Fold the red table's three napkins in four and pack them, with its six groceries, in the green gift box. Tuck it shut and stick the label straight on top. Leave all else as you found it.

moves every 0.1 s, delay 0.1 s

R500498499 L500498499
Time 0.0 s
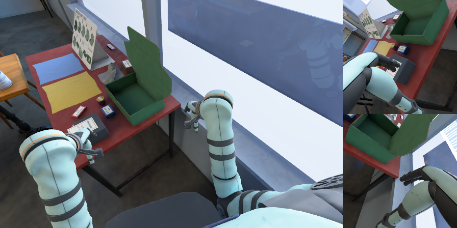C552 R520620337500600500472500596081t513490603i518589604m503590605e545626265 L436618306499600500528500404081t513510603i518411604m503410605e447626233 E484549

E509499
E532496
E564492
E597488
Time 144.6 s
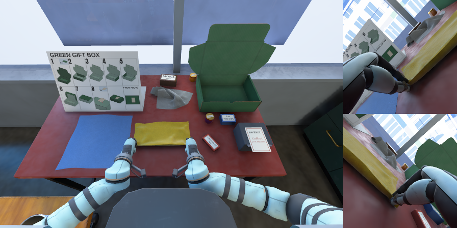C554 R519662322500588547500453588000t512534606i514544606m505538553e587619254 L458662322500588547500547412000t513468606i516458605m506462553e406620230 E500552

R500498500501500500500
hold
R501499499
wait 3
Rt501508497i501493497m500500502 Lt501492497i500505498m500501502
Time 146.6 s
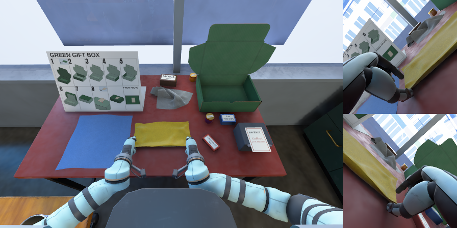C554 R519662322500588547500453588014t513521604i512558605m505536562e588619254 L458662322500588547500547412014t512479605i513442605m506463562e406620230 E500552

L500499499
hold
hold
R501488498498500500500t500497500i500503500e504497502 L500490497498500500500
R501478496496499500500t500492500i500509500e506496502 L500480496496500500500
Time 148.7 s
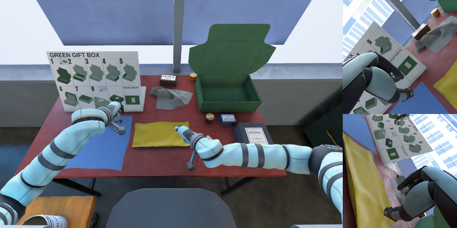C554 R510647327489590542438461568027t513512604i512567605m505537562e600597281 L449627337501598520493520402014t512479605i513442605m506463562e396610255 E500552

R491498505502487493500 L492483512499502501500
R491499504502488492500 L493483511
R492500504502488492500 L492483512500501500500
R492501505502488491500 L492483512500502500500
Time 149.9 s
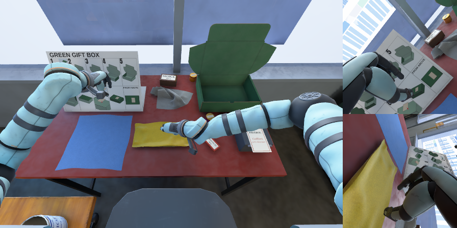C555 R498650335497588548402489515027t513512604i512567605m505537562e584574304 L438607354502598517486517403014t512479605i513442605m506463562e391596271 E500552

R493503503502491494500 L494488509500501500500
R495502502501493495500 L496491506
R498500501 L499494502
R500499499500499499500
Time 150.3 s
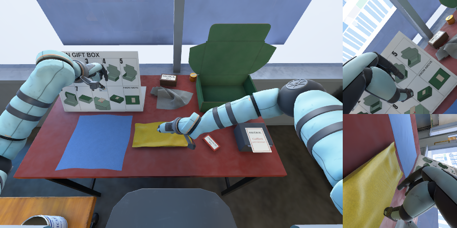C555 R494652336499587550400499500027t513512604i512567605m505537562e576569309 L435602359503599516484517403014t512479605i513442605m506463562e390593274 E500552

hold
R501498499 L501498499
hold
R498502500499500500500
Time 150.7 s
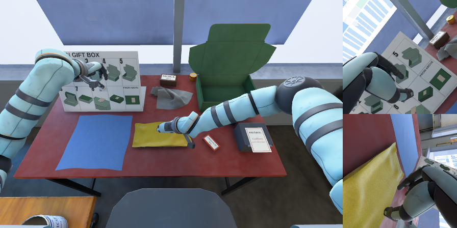C555 R494652337500587550400500499027t513512604i512567605m505537562e575568309 L435602359503599517484517403014t512479605i513442605m506463562e390592274 E500552

R495506500497500500500
R492509501495500500500
R490511501493500500500
R492511501493500500500
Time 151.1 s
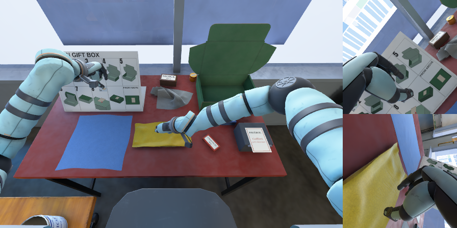C555 R491656337500590544400500499027t513512604i512567605m505537562e571569310 L435602359503599517484517403014t512479605i513442605m506463562e390592274 E500552

R496510501494500500500
R498509500496500500500
R499508499
R501507499
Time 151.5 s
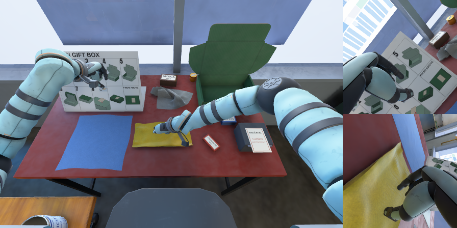C555 R489661337500593537400500499027t513512604i512567605m505537562e564569310 L435602359503599517484517403014t512479605i513442605m506463562e390592274 E500552

R501506499
R501504499
R501502499
hold
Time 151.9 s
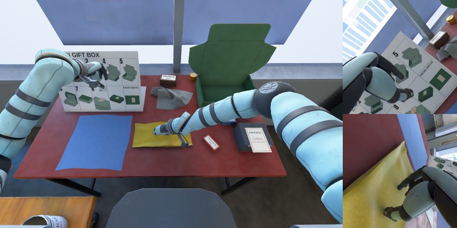C555 R489664337500593537400500499027t513512604i512567605m505537562e563572309 L435602359503599517484517403014t512479605i513442605m506463562e390592274 E500552

R501500499
hold
hold
Rt500506500i500495500
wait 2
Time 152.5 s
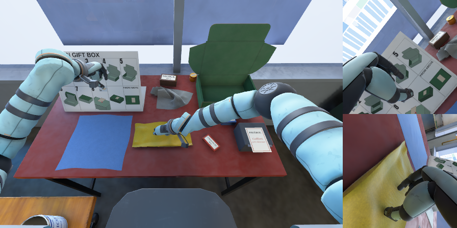C555 R489664338500593537400500499025t512514604i512566605m505537562e564573309 L435602359503599517484517403014t512479605i513442605m506463562e390592275 E500552

Rt501504500i501494500
Rt501504500i501494500
Ri501494500
Rt501504500i501493500
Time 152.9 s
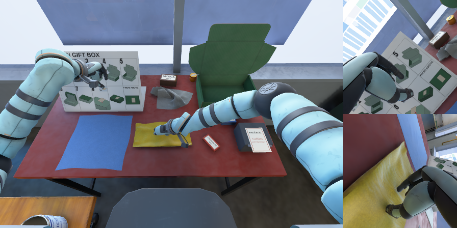C555 R489664338500593537400500499019t512518604i512562606m505537562e564572309 L435602359503599517484517403014t512479605i513442605m506463562e390592275 E500552

Ri501493500
Rt500504500i500493499
Rt500504500i501492499
Rt500504500i501492499
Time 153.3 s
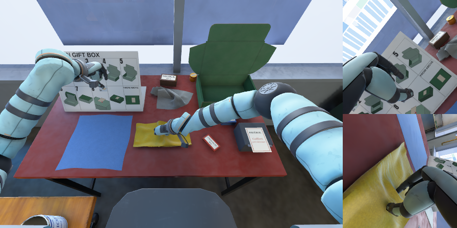C555 R489664338500593537400500499015t513521604i512559606m505537562e564573309 L435602359503599517484517403014t512479605i513442605m506463562e390592275 E500552

Rt501504500i501494500
Rt501505500i501495500
R501500499i501494500
Rt500505500i501493500
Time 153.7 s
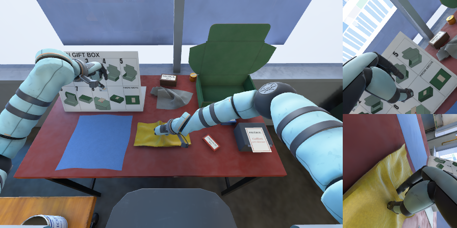C554 R489664338500593537400500499008t513525605i513553606m505537562e564572309 L435602359503599517484517403014t512479605i513442605m506463562e390592275 E500552

Rt500505500i501492500
Rt500505500i501491499
Rt500505500i502490498
Rt500505500i502489497
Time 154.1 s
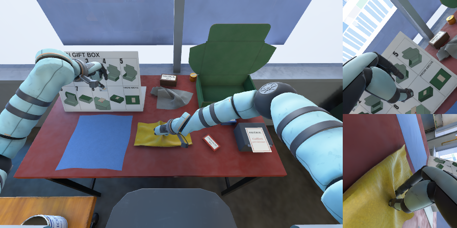C554 R489664337500593537400500499000t513530605i513548607m505537562e564572309 L435602359503599517484517403014t512479605i513442605m506463562e390592275 E500552

Rt500506500
Rt500506500
Ri500498499
Rt501508498i501493498
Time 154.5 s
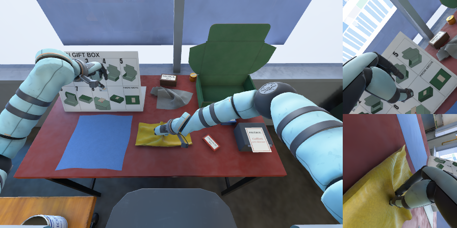C554 R489664337500593537400500499000t512532606i514545606m505537562e564572310 L435602359503599517484517403014t512479605i513442605m506463562e390592275 E500552

Rt502512496i502488496m500500497
hold
hold
Rm500500497
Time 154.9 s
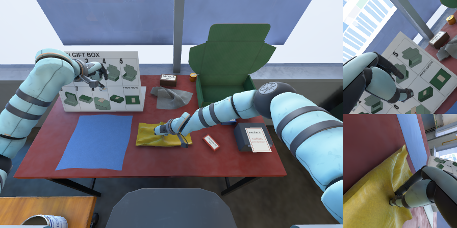C554 R489664337500593537400500499000t512532606i514544606m505537560e563572310 L435602359503599517484517403014t512479605i513442605m506463562e390592275 E500552

hold
Rm500500497
Rm500500497
hold
Rm500500498
Rm500500498
R502499500
R502496500m500501498
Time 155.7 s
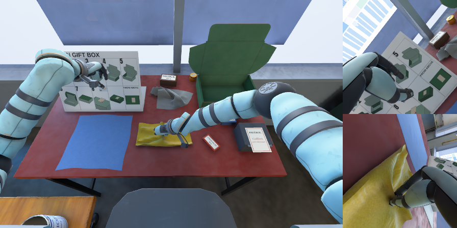C554 R489664337500593537400500499000t512532606i514543606m506537554e563572310 L435602359503599517484517403014t512479605i513442605m506463562e390592275 E500552

R501491499
R501486499t501510497i501492497m500501500
R501484499t501509497i501493498m500500502
R501484499m500499503
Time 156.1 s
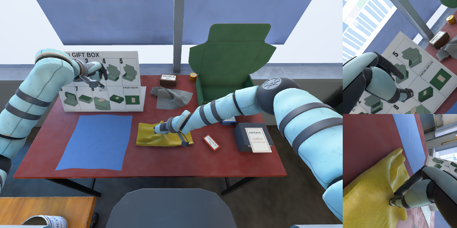C555 R489661337500593537400500499000t512532606i514543605m505538553e564569310 L435602359503599517484517403014t512479605i513442605m506463562e390592274 E500552

R501484499m500499503
R501485499
R500486499m500500502
R501489499
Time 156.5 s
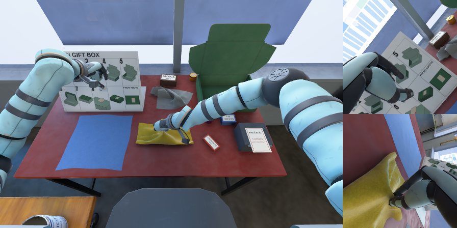C555 R489654337500593537400500499000t513531606i515542605m505537556e565564312 L435602359503599517484517403014t512479605i513442605m506463562e390592274 E500552

R501492499
hold
hold
hold
R501502499
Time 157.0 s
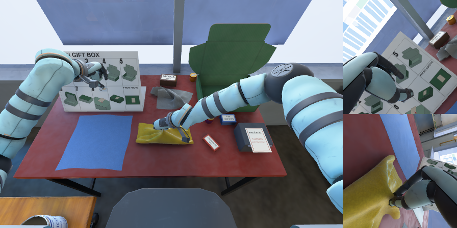C555 R489652337500593537400500499000t513531606i515542605m505537557e565561312 L435602359503599517484517403014t512479605i513442605m506463562e390592274 E500552

R501505499
R501508498
R501511498
R501512498
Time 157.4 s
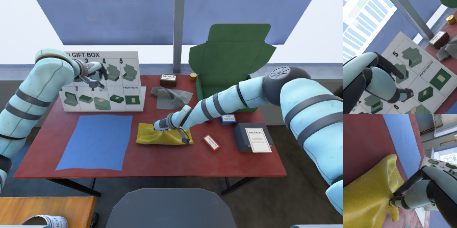C555 R489654337500593537400500499000t513531606i515542605m505537557e565563312 L435602359503599517484517403014t512479605i513442605m506463562e390592274 E500552

R501512498
R501512498
R501512498
R501510499
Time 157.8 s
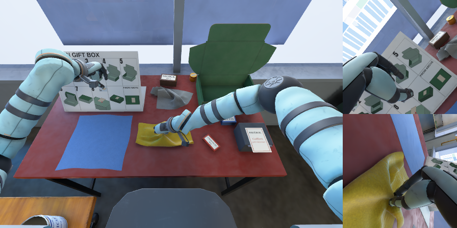C555 R489660337500593537400500499000t513531606i515542605m505537557e565569310 L435602359503599517484517403014t512479605i513442605m506463562e390592274 E500552

R500506499
R500502498
hold
R501499499
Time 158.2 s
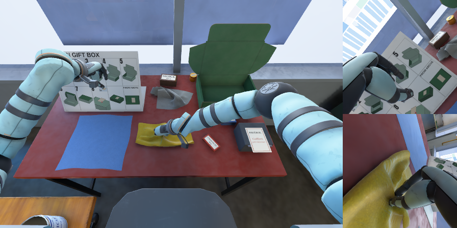C555 R489664337500593537400500499000t513531606i515542605m505537557e564572309 L435602359503599517484517403014t512479605i513442605m506463562e390592274 E500552

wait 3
Rt501507498i500497499
Rt500493500i498512502m500499502
Rt500478500i498525502m500500504
Rt500473499i498529501m500500505
Rt500476499i499526499
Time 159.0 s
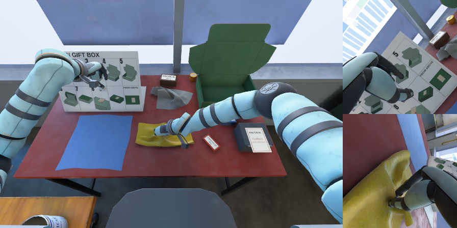C555 R489664337500593537400500499004t512526606i514548607m505536559e564572309 L435602359503599517484517403014t512479605i513442605m506463562e390592274 E500552

Rt500486498i500527495
Rt500495499i501520493
Ri501512494
Ri500499500
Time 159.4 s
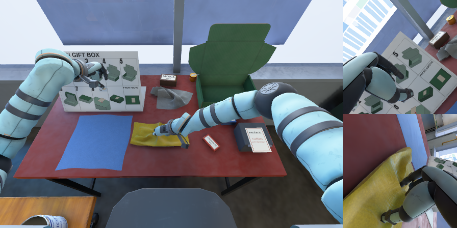C555 R489664337500593537400500499042t512503605i513579605m505537562e564573309 L435602359503599517484517403014t512479605i513442605m506463562e390592274 E500552

Ri499494503
Ri499493503
hold
hold
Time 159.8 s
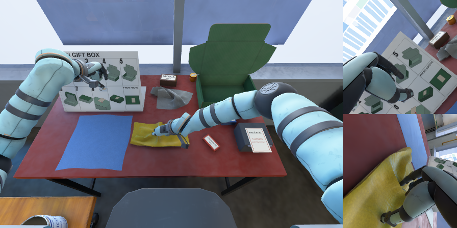C555 R489664337500593537400500499042t512503605i512578605m505537562e564572309 L435602359503599517484517403014t512479605i513442605m506463562e390592274 E500552

R501498499t500499500i500498500
R501494499t500504500i500493500
R501490499t500510500i500488500
R502485499t500510500i500487500
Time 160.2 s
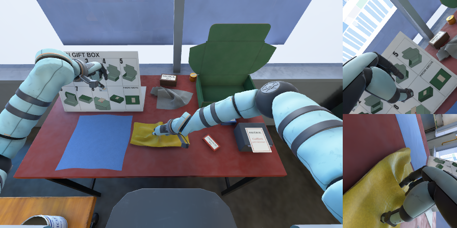C555 R489663337500593537400500499040t512503605i512574605m505537562e564572309 L435602359503599517484517403014t512479605i513442605m506463562e390592274 E500552

R502483499500501501500t500510500i500489500
R503485499499504501500t500509500i500495500e503488503
R503488499498506502500t500501500i501500500
R504490499497510503500t501506499i501491499m500500499
